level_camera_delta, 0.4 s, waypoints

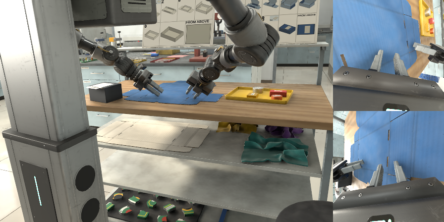R 100 302 1229, -35 65 67, 82 56 -11, 29. L -52 303 1305, 76 65 0, 48 -56 -68, 30. Base. Camera 331, -2 29 96, 100 5 0

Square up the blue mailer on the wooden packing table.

R467505436499499501501 L482506459498501501501 B500500500
